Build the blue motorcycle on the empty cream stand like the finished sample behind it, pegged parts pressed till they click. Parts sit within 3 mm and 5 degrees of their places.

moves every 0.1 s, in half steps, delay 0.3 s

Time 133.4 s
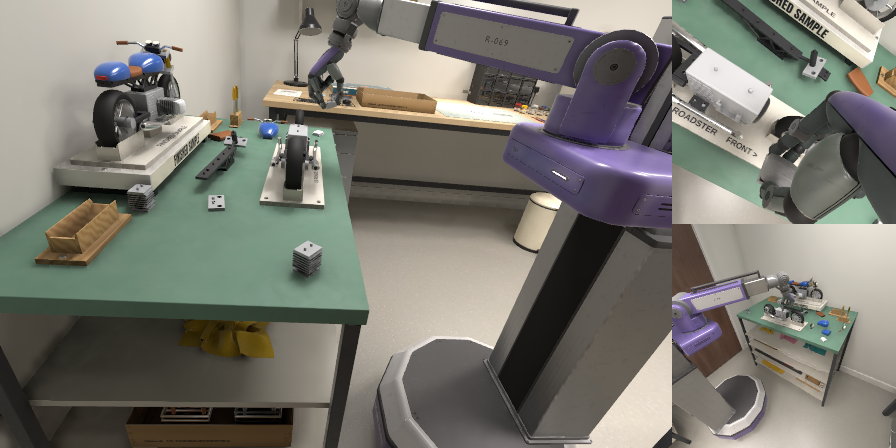C528 R502540497535593490406535501014t516531620i523559622m506562622r492529564l483531556e532487495

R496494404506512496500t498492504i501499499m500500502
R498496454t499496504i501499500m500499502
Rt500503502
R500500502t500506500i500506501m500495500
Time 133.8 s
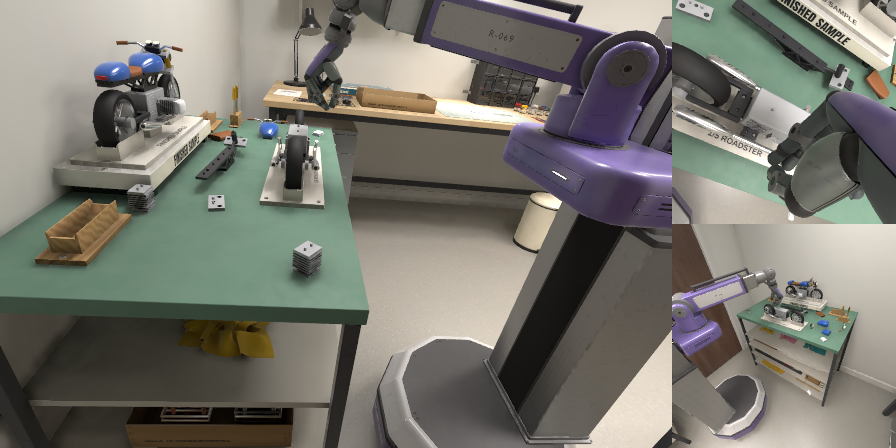C528 R502538472540591491409540513005t516537620i523554621m506559622r492529571l483531562e531484470

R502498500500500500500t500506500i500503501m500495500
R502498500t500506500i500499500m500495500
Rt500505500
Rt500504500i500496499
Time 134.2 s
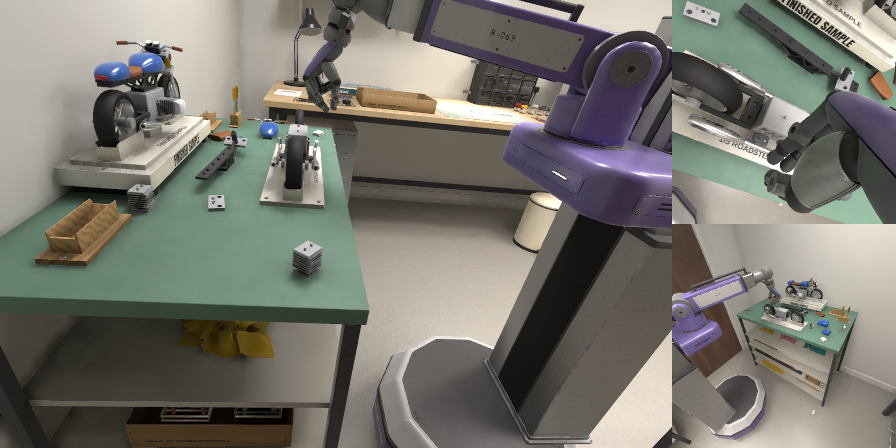C528 R502537469540591491410541515003t515537622i523555621m506556623r491531579l482532570e531484464

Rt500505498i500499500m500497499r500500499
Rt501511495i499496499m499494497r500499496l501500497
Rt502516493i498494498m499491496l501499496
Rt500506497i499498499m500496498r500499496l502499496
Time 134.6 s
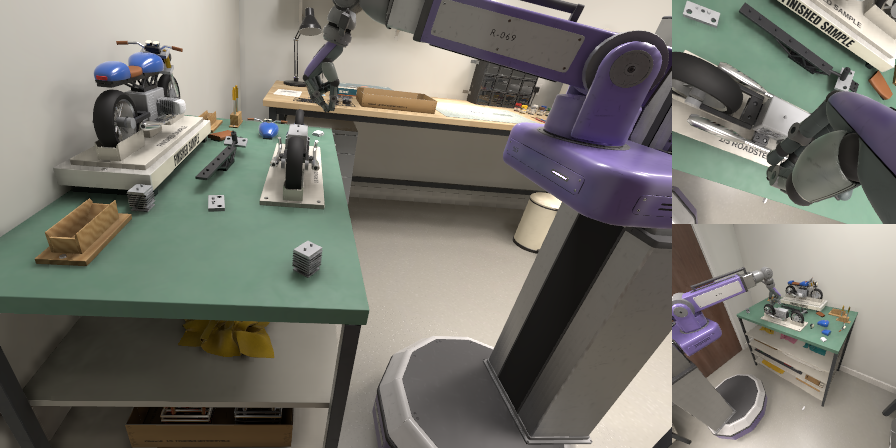C528 R502537469540591491410541515000t515542622i524553621m506552623r491531579l482532570e531484464

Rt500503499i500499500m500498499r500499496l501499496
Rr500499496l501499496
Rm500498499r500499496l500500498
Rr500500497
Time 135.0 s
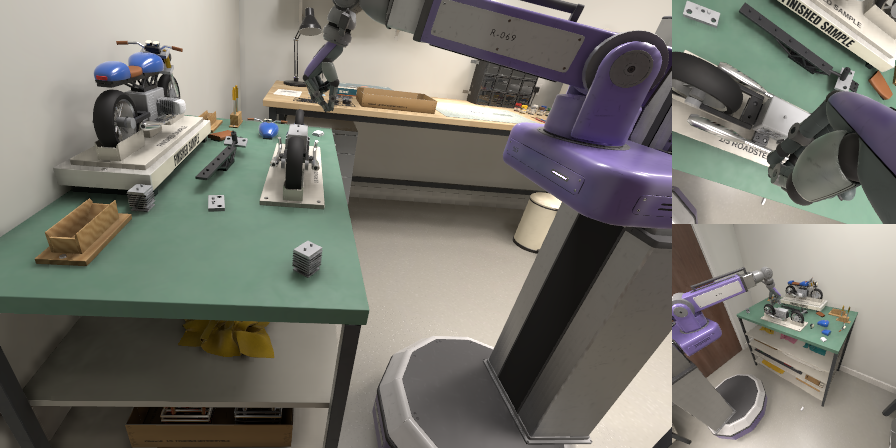C528 R502537469540591491410541515000t515544621i523553621m506550623r492530575l483531566e531484464

Rr500500497
R506504510500506500500t500502499i500501500m500500499r500500499l500500501
R521516533500516500500t500491500i501510502m500511501r500501502l500500502
R538530560502528500500t499478501i501521503m501522501r500502504l500500505
R555540584504538498500t499473501i500523502m500526501r499502505l500500505
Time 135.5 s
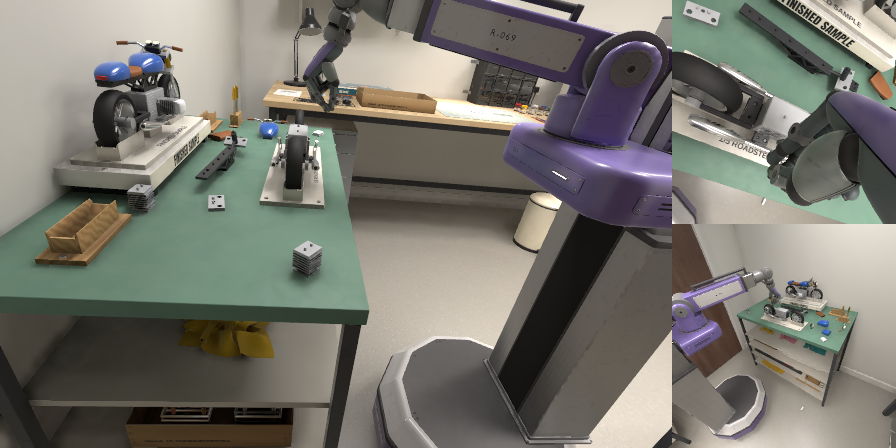C528 R502537469540591491410541515000t515543622i524553621m506551623r492529571l483531563e531484464

R568546595506542498500t500479500i499518500m500520499l500500504
R574548599506542498500i499510499r500500502
R576550599508540498500r500500502l500501502
R574554597510536500500
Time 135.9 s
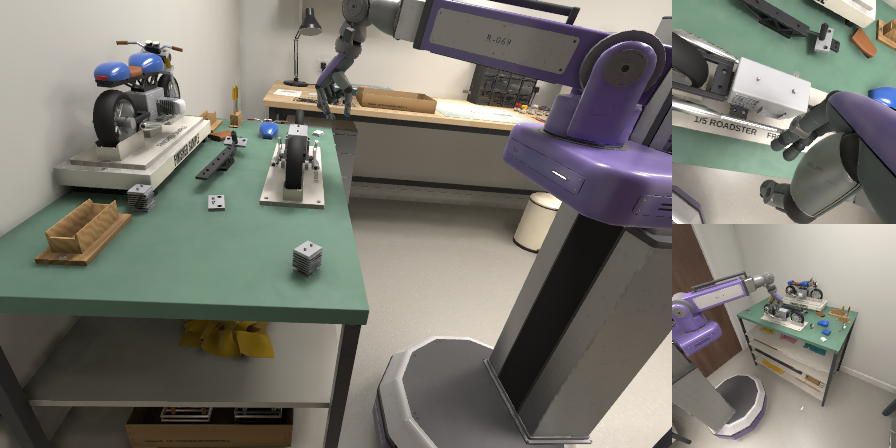C528 R511544482538591484416541534037t515522623i524574624m507574624r491531576l483531567e537488471

R572558595510532500500
R570564591510528500500l500501502
R566570591510524502500
R562576588510520504500
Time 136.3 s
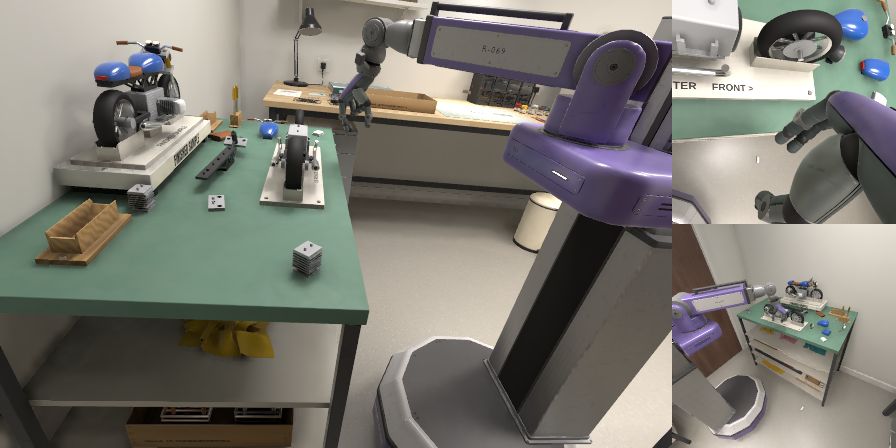C528 R525555502533592478429539558050t515515622i524580623m507580623r491531578l482531569e550497484

R557580584510520504500
R553586580512520504500
R549592576512518504500
R543598574512520504500
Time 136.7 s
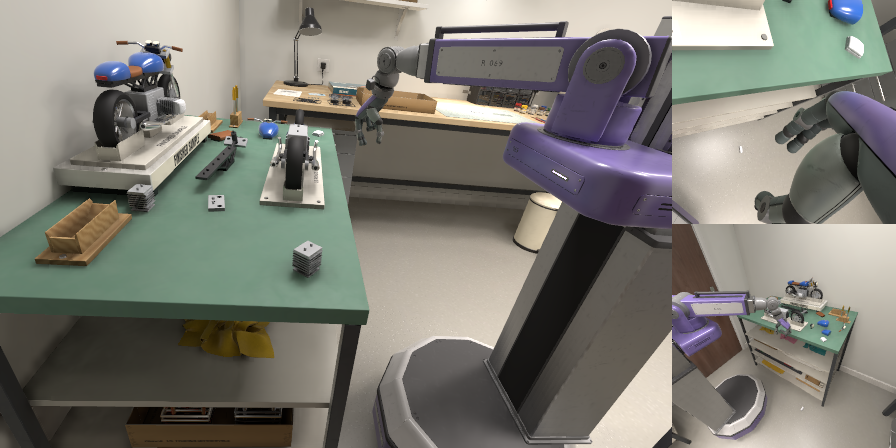C528 R538570521528593478439535571050t515515622i524580623m507580623r491531579l482532570e560508495

R539602572514522505500
R535606569516524507500
R533608565516528507500
R529610563516532507500
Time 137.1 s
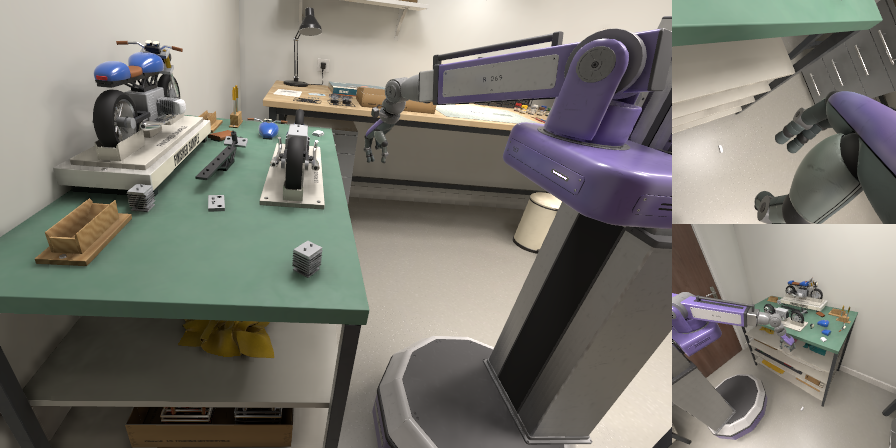C528 R548590537522596481449528582050t515515622i524580623m507580623r491531579l482532570e568524505

R524612559518536509500
R520614555518540511500
R518612551518540511500
R514604545516538509500
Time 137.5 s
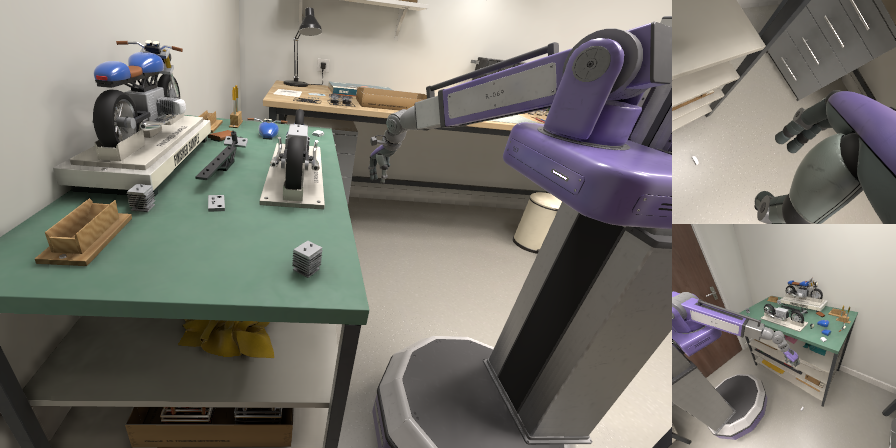C528 R554612551513598487467517593050t515515622i524580623m507580623r491531579l482532570e572545513

R508590538514534509500
R503566526510526508500
R503538516508516504500
R502516506
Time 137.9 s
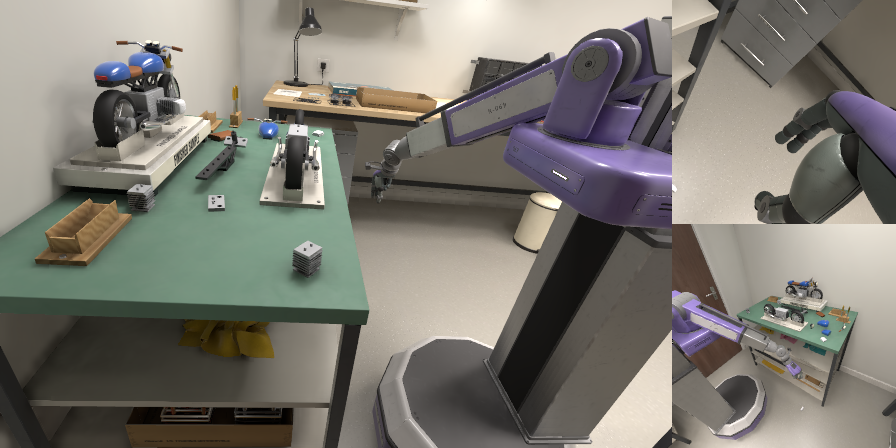C528 R557635561503600496493505600050t515515622i524580623m507580623r491531579l482532570e573567518

R500504502502502500500
hold
hold
hold
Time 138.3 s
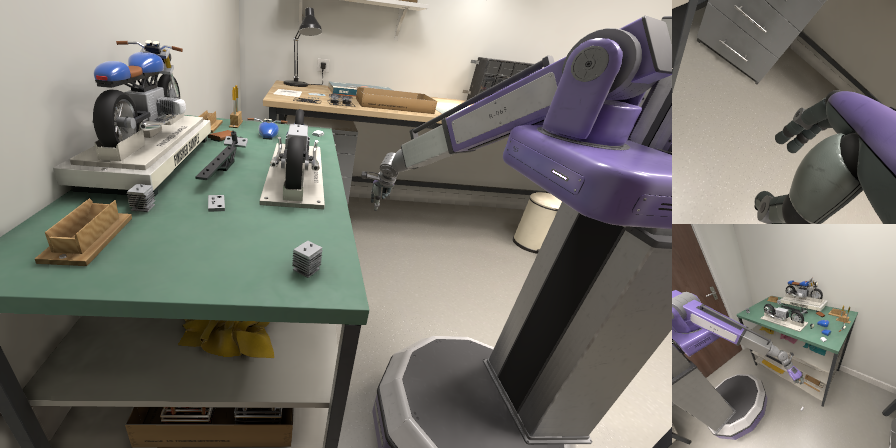C528 R558642564500600500503500600050t515515622i524580623m507580623r491531579l482532570e571577519

R498500498
R500506498e500508498
R500514498e500514500
R500522500e500524500
R500528500e500530500
R500534500e500534502
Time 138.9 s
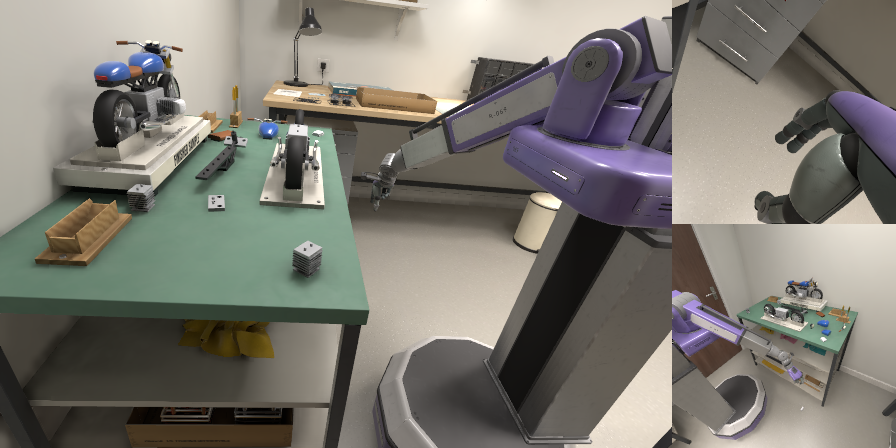C528 R557643564500600500503500600050t515515622i524580623m507580623r491531579l482532570e571578519

R500538500e500540500
R500546500e498546500
R500552498e500552500
R500554498e500554500
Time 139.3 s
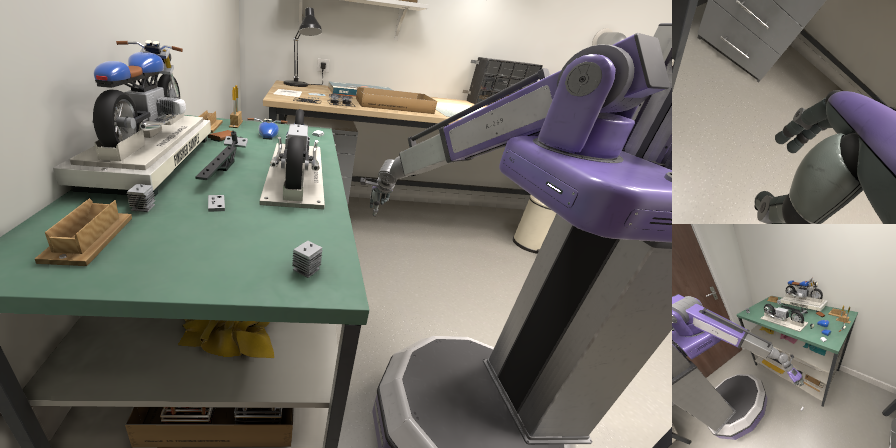C528 R557649564500600500503500600050t515515622i524580623m507580623r491531579l482532570e571584519

R500554500e498554500
R500548500e500548502
R500542500e500544500
R500544498e500544500
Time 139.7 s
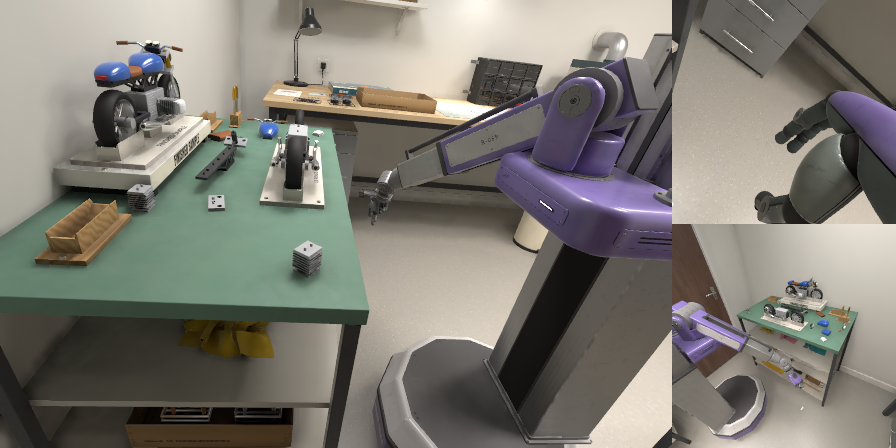C528 R557659564500600500503500600050t515515622i524580623m507580623r491531579l482532570e571595519

R500546498e500546500
R500542500e500544500
R500542500e500542502
R500544500e500546500
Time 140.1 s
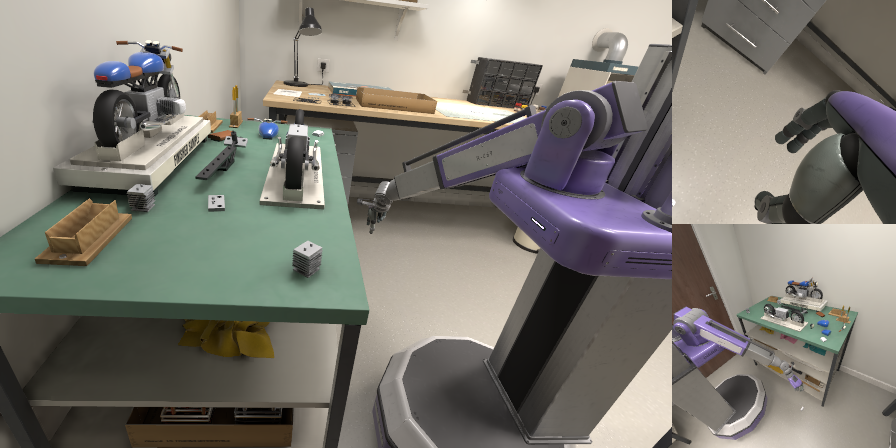C528 R557669564500600500503500600050t515515622i524580623m507580623r491531579l482532570e571604519

R500546500e500548500
R500544500e500544502
R500542498e500542500
R500540498e500540500
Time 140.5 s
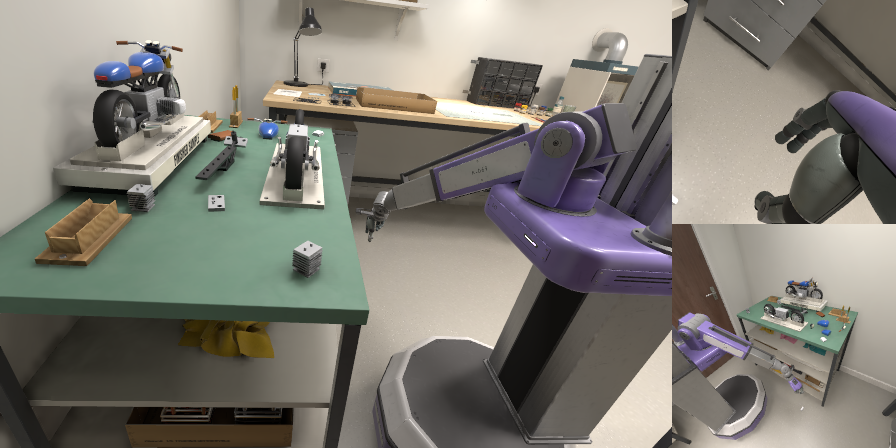C528 R557679564500600500503500600050t515515622i524580623m507580623r491531579l482532570e571614519

R500540500e500540502
R500540500e500542500
R500542500e500544500
R500546500e500548500
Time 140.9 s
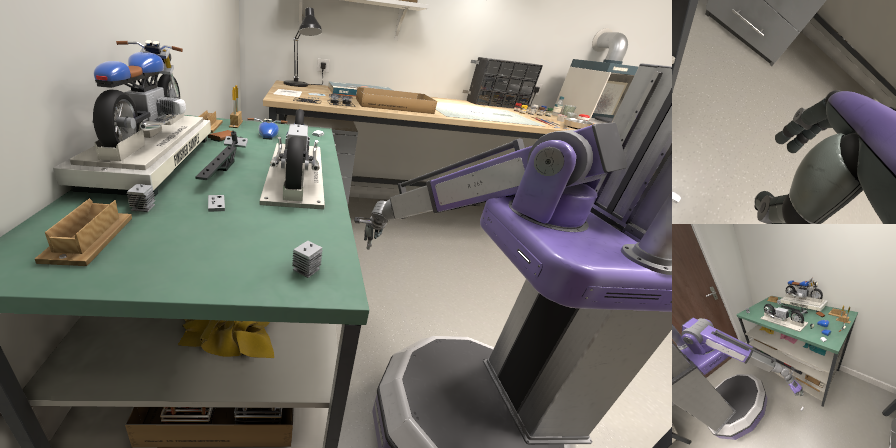C528 R557688564500600500503500600050t515515622i524580623m507580623r491531579l482532570e571623519

R500546500e500546502
R500546498e500546500
R500546498e500546500
R500546500e500548500
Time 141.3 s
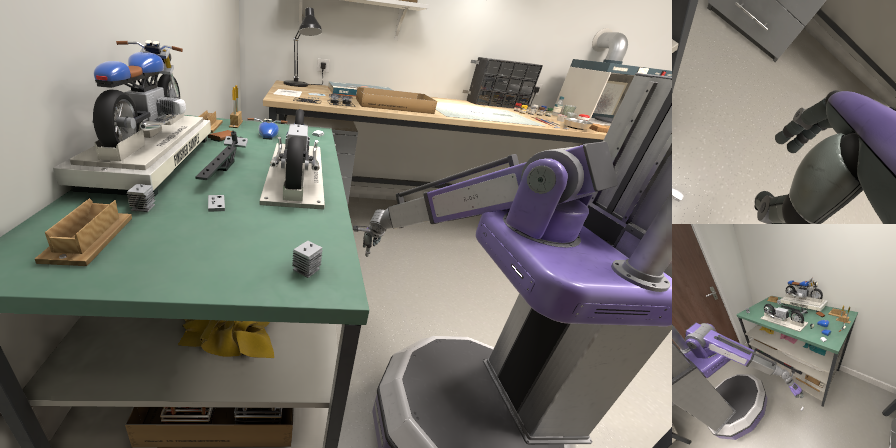C528 R557697564500600500503500600050t515515622i524580623m507580623r491531579l482532570e571632519

R500546500e500546502
R500546500e500546502
R500544500e500546500
R500546500e498546500
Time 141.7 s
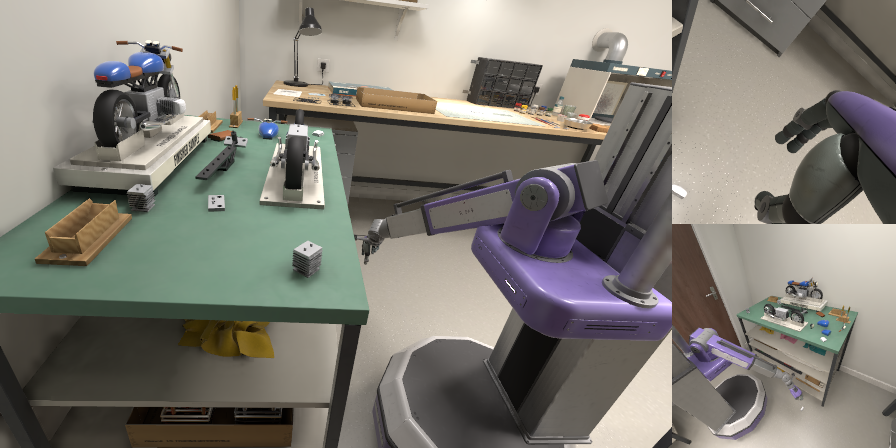C528 R557707564500600500503500600050t515515622i524580623m507580623r491531579l482532570e571642519

R500542500e500542502
R500540500e500542500
R500540500e500542500
R500544498e500546500
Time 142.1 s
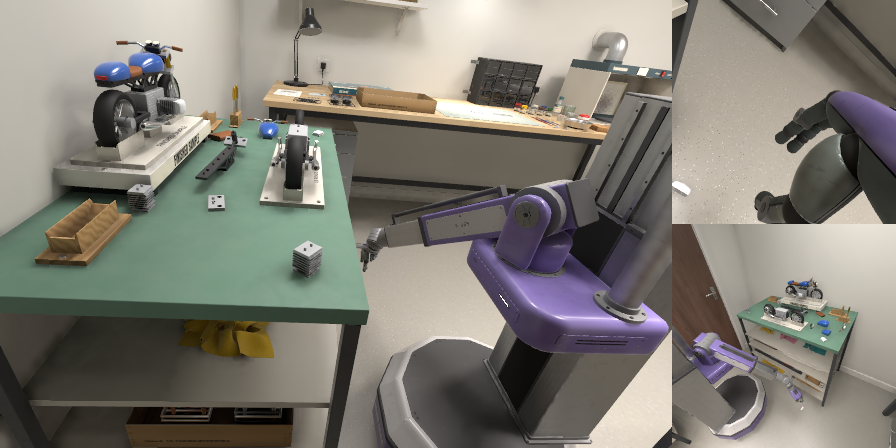C528 R557717564500600500503500600050t515515622i524580623m507580623r491531579l482532570e571652519

R500546498e500546500
R500546500e500548500
R500548500e500548502
R500546500e500546502
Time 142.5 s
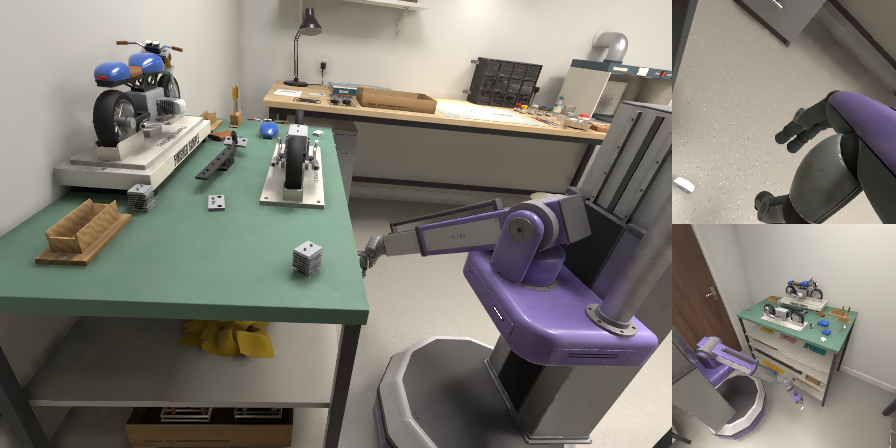C528 R557726564500600500503500600050t515515622i524580623m507580623r491531579l482532570e571661519

R500540500e500542500
R500530500e500534500
R500524500
R500518500e500520500
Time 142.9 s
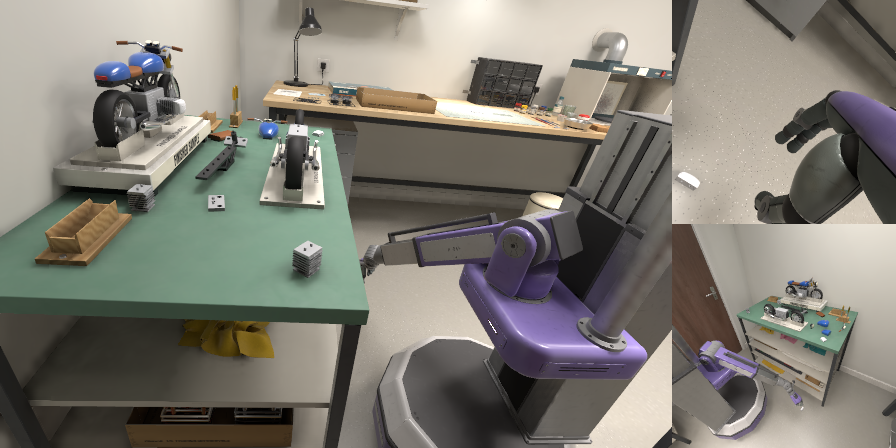C528 R557736564500600500503500600050t515515622i524580623m507580623r491531579l482532570e571671519

R500512500
R500508500
hold
hold
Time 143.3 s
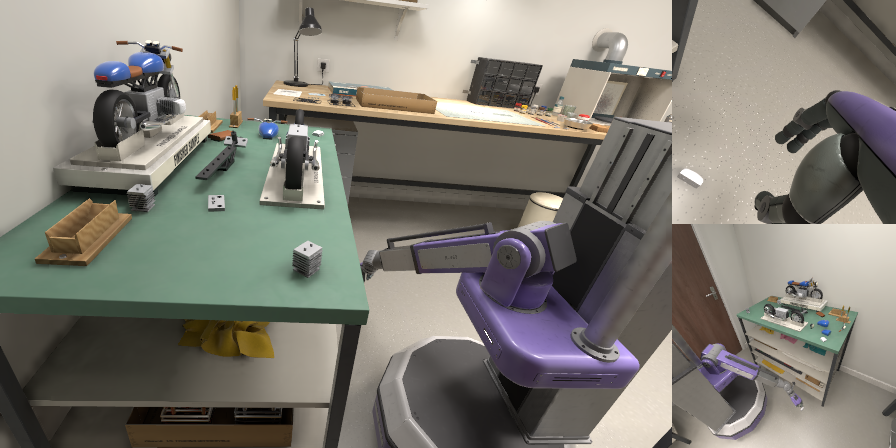C528 R557741564500600500503500600050t515515622i524580623m507580623r491531579l482532570e571676519

hold
R500504498
R500514498e500514500
R500528500e500530500
R500544500e500544502
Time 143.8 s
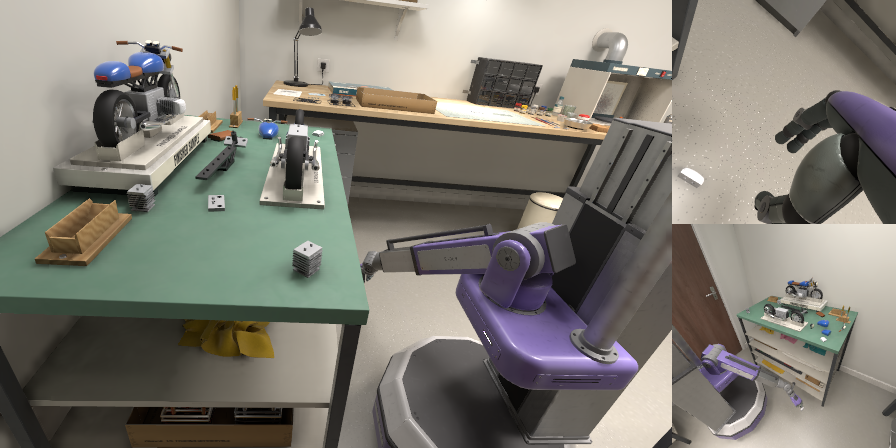C528 R557742564500600500503500600050t515515622i524580623m507580623r491531579l482532570e571677519

R500554500e500554502
R500554500e498554500
R500552500e500554500
R500548500e500548502
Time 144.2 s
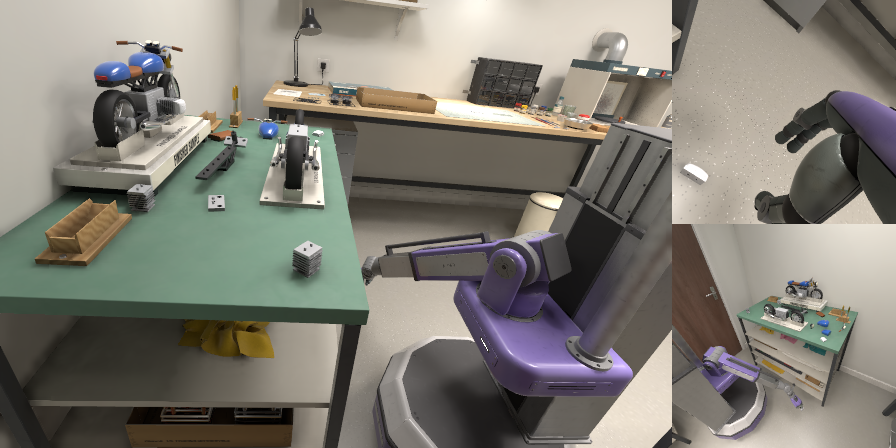C528 R557749564500600500503500600050t515515622i524580623m507580623r491531579l482532570e571683519

R500548500e498548500
R500542500e500542502
R500536500e500538500
R500526500e500528500
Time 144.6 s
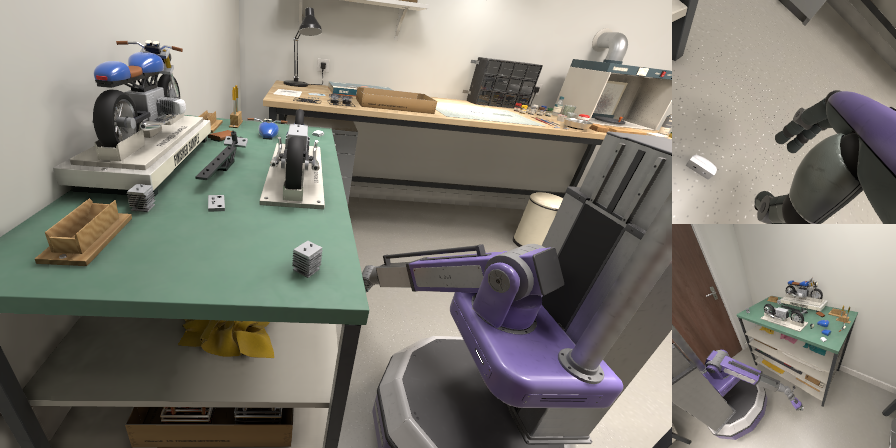C528 R557760564500600500503500600050t515515622i524580623m507580623r491531579l482532570e571694519

hold
hold
hold
hold
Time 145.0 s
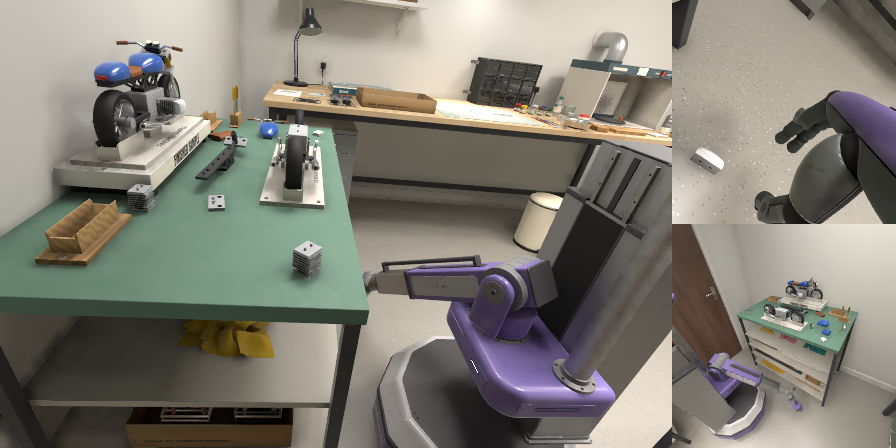C528 R557767564500600500503500600050t515515622i524580623m507580623r491531579l482532570e571702519

hold
R486520501
R470544503
R458562506
R454566506
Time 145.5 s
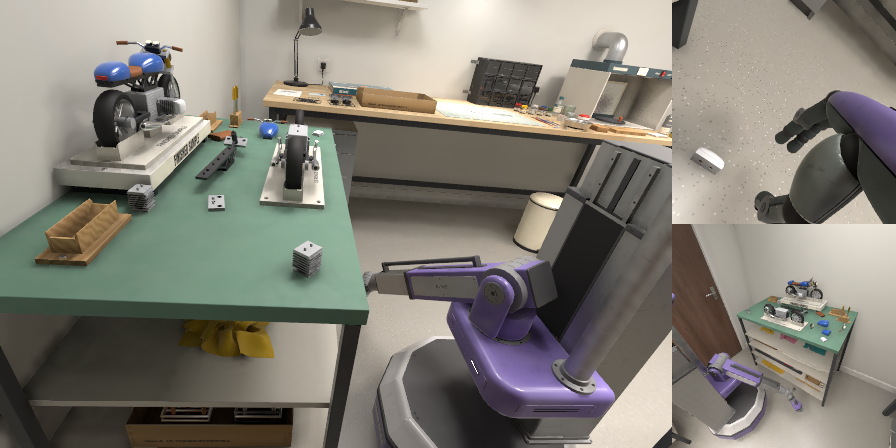C528 R557767564500600500503500600050t515515622i524580623m507580623r491531579l482532570e571702519

R464552505
R500498500
hold
hold
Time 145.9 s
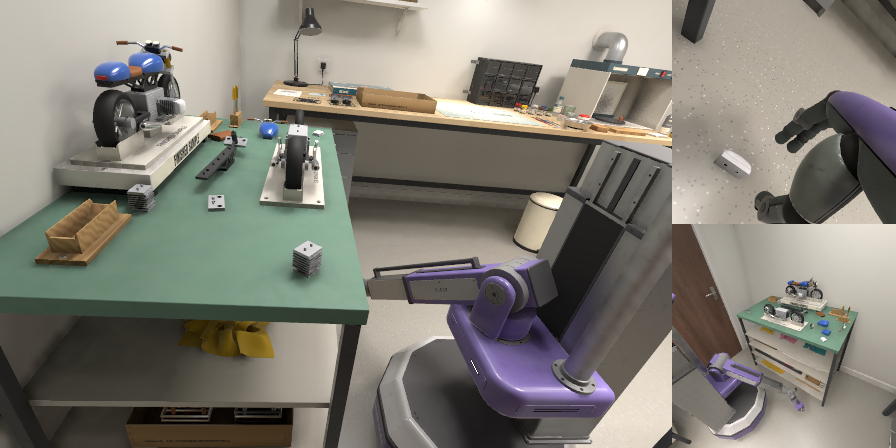C528 R550778565500600500503500600050t515515622i524580623m507580623r491531579l482532570e564713521

hold
hold
R500500500
hold
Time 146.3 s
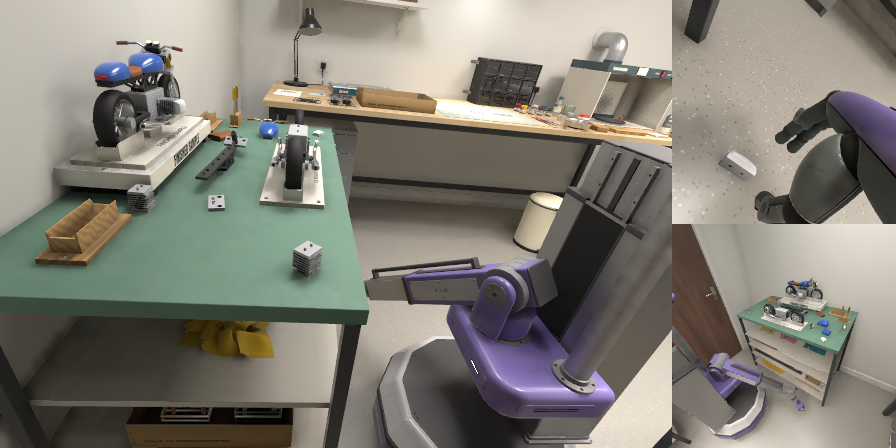C528 R550778565500600500503500600050t515515622i524580623m507580623r491531579l482532570e564712521

R500498500e500500500
Re500500500
Re502502500
Re500502498
Re500502500
Re500502498
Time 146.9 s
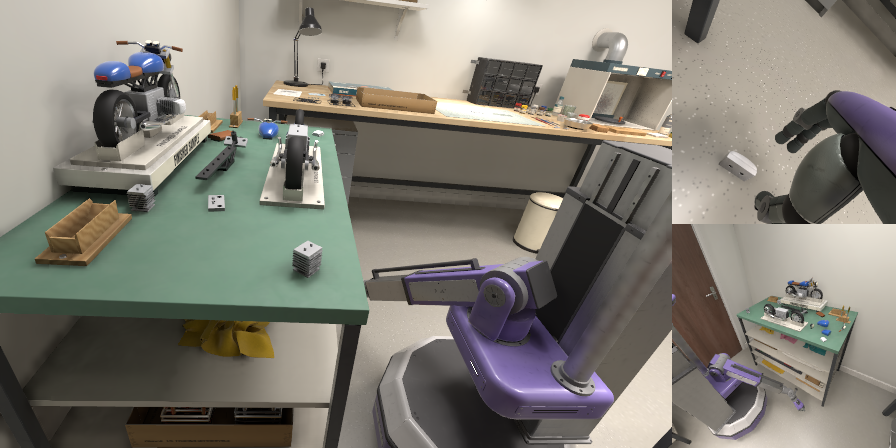C528 R550778565500600500503500600050t515515622i524580623m507580623r491531579l482532570e564712521

Re500504498
Re500502498
Re500504498
R500496500e500502498
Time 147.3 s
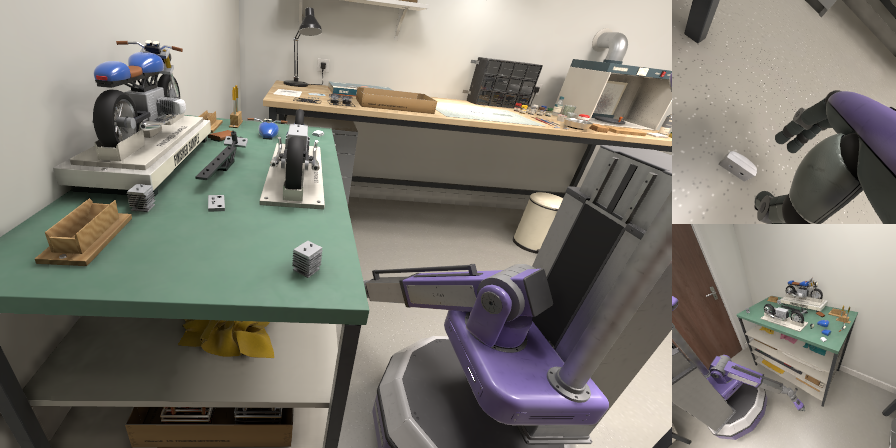C528 R550778565500600500503500600050t515515622i524580623m507580623r491531579l482532570e564713521

Re502504498
Re500504498
Re500504498
Re500506498
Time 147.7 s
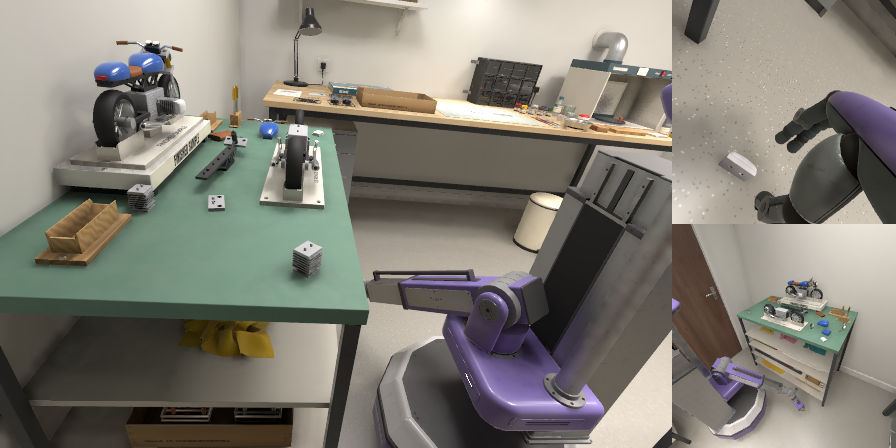C528 R550778565500600500503500600050t515515622i524580623m507580623r491531579l482532570e564713520

R500500500e500506498
Re500506498
Re500506498
R500500500
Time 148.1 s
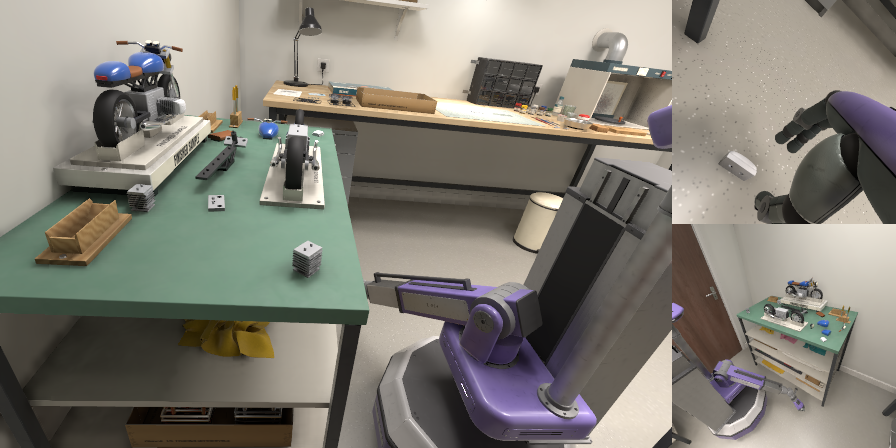C528 R550778565500600500503500600050t515515622i524580623m507580623r491531579l482532570e565715520

Re500504498
Re500504498
R500502500
hold
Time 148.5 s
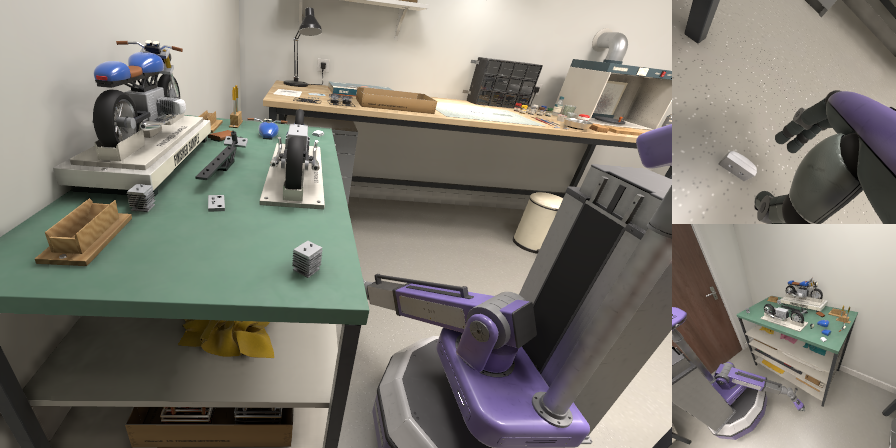C528 R550778565500600500503500600050t515515622i524580623m507580623r491531579l482532570e565716519

hold
hold
R488516502
R476534503
R474544503
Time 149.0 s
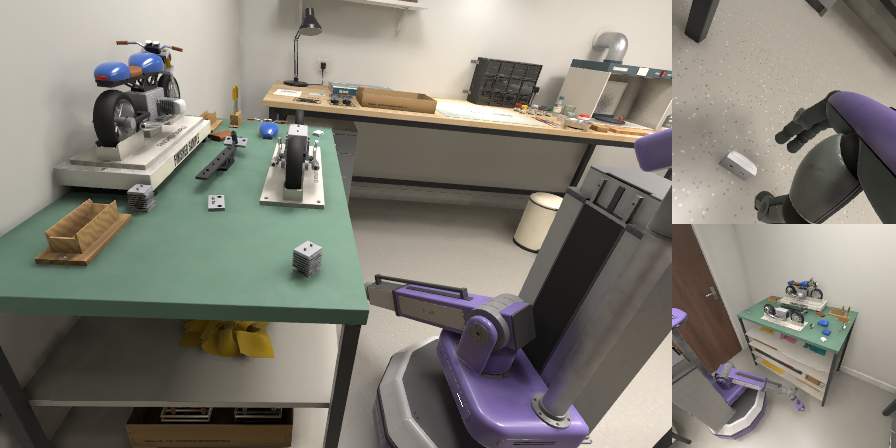C528 R550778565500600500503500600050t515515622i524580623m507580623r491531579l482532570e565716519

R482544503
R490540500
R496536498
R500526492
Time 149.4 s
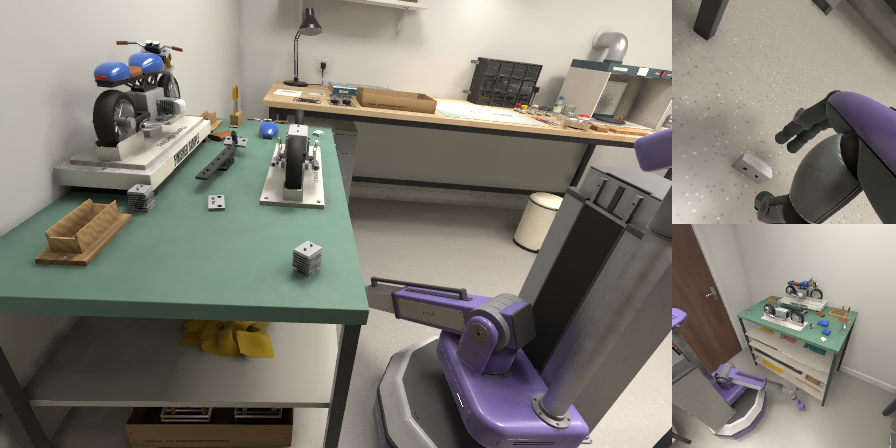C528 R546784566500600500503500600050t515515622i524580623m507580623r491531579l482532570e562721520

R500514488
R499500486
R499492484
R499488482
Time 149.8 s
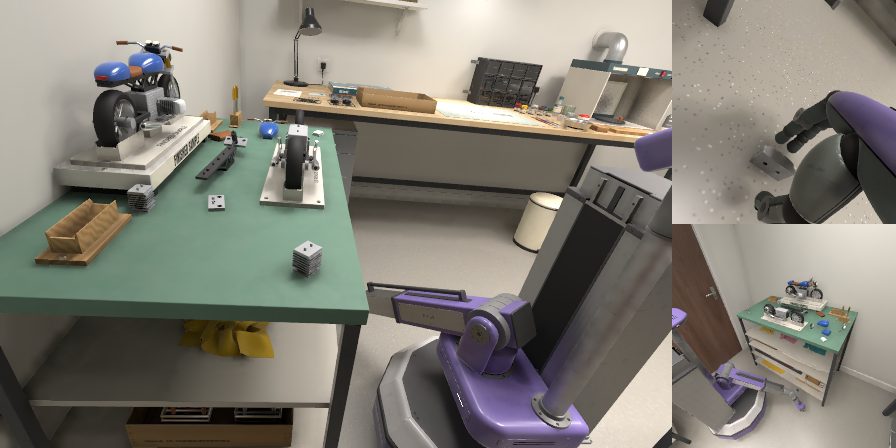C528 R545791565500600500503500600050t515515622i524580623m507580623r491531579l482532570e560728520

R499490482
R499492482
R499494482
R500496488
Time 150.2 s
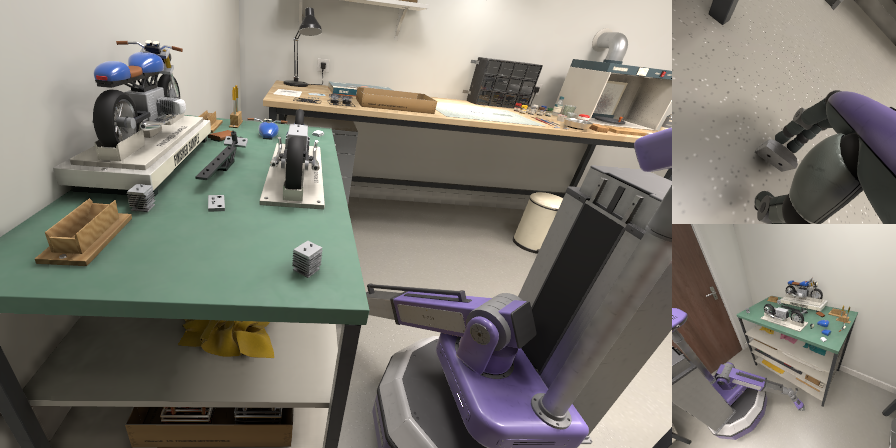C528 R545791562500600500503500600050t515515622i524580623m507580623r491531579l482532570e561727517

hold
R500498500
hold
hold
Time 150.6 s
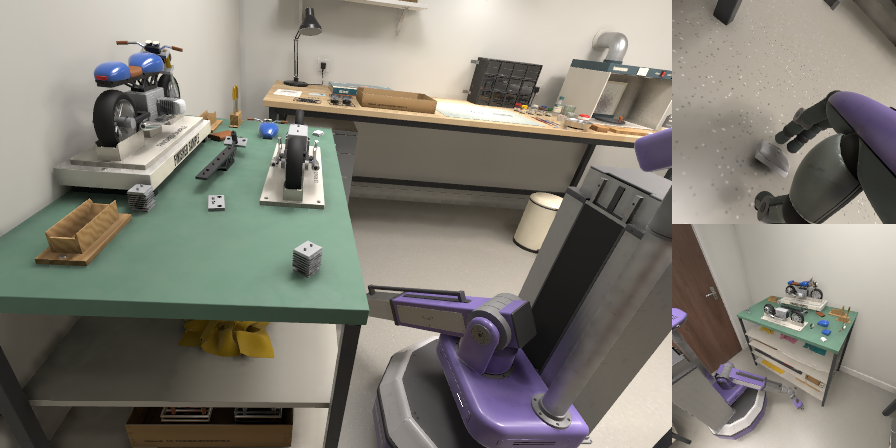C528 R545789559500600500503500600050t515515622i524580623m507580623r491531579l482532570e561726514

R501506520t500502500i500497500m500499500
R501516536500500498500t499500500i500499500
R499526530t500505499i500497500m500498500r500500498l500501500
R500530510t499500500i500499500m500499500r500500499l500501501
